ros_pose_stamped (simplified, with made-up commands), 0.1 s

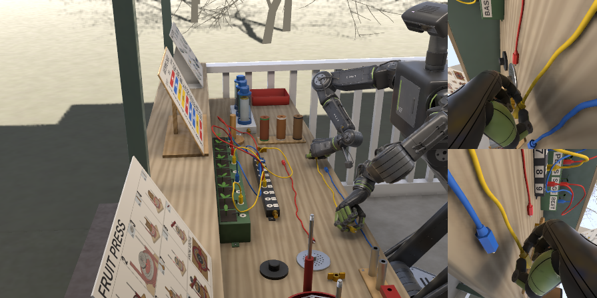R 336 -295 24, 1 -74 -67, 100 1 1, 0, tips 19 36 105, 19 59 107, 6 44 65, -10 40 59, -21 40 53. L 349 285 26, -7 73 -68, -100 -10 0, 0, tips 19 -36 105, 19 -60 107, 7 -44 66, -10 -40 58, -21 -40 53. Base. Camera 810 1560 886, -4 -92 -40, -100 5 -2
right_pose: {position: {x: 0.3358, y: -0.2950, z: 0.0244}, orientation: {x: 0.647, y: 0.647, z: -0.281, w: 0.291}}
right_gripper: {position: 0.0002}
right_thumb: {thumb_x: 0.0191, thumb_y: 0.0361, thumb_z: 0.1048}
right_index: {index_x: 0.0186, index_y: 0.0592, index_z: 0.1068}
right_middle: {middle_x: 0.0063, middle_y: 0.0435, middle_z: 0.0653}
right_ring: {ring_x: -0.0098, ring_y: 0.0400, ring_z: 0.0587}
right_little: {little_x: -0.0215, little_y: 0.0403, little_z: 0.0529}
left_pose: {position: {x: 0.3485, y: 0.2852, z: 0.0255}, orientation: {x: -0.679, y: 0.614, z: 0.297, w: 0.272}}
left_gripper: {position: 0.0003}
left_thumb: {thumb_x: 0.0189, thumb_y: -0.0364, thumb_z: 0.1050}
left_index: {index_x: 0.0186, index_y: -0.0595, index_z: 0.1072}
left_middle: {middle_x: 0.0068, middle_y: -0.0438, middle_z: 0.0656}
left_ring: {ring_x: -0.0096, ring_y: -0.0402, ring_z: 0.0582}
left_little: {little_x: -0.0213, little_y: -0.0403, little_z: 0.0529}
base: {forward: 0.0000, left: 0.0000, turn_left: 0.000}

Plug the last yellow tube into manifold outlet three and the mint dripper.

right_pose: {position: {x: 0.3357, y: -0.2944, z: 0.0325}, orientation: {x: 0.646, y: 0.646, z: -0.283, w: 0.292}}
right_gripper: {position: 0.0000}
right_thumb: {thumb_x: 0.0181, thumb_y: 0.0421, thumb_z: 0.1008}
right_index: {index_x: 0.0196, index_y: 0.0512, index_z: 0.1018}
right_middle: {middle_x: 0.0063, middle_y: 0.0435, middle_z: 0.0636}
right_ring: {ring_x: -0.0098, ring_y: 0.0410, ring_z: 0.0557}
right_little: {little_x: -0.0215, little_y: 0.0413, little_z: 0.0509}
left_pose: {position: {x: 0.3477, y: 0.2838, z: 0.0337}, orientation: {x: -0.679, y: 0.614, z: 0.298, w: 0.272}}
left_gripper: {position: 0.0000}
left_thumb: {thumb_x: 0.0179, thumb_y: -0.0414, thumb_z: 0.1020}
left_index: {index_x: 0.0196, index_y: -0.0505, index_z: 0.1022}
left_middle: {middle_x: 0.0068, middle_y: -0.0438, middle_z: 0.0640}
left_ring: {ring_x: -0.0097, ring_y: -0.0411, ring_z: 0.0566}
left_little: {little_x: -0.0210, little_y: -0.0408, little_z: 0.0520}
base: {forward: 0.0001, left: 0.0001, turn_left: 0.000}
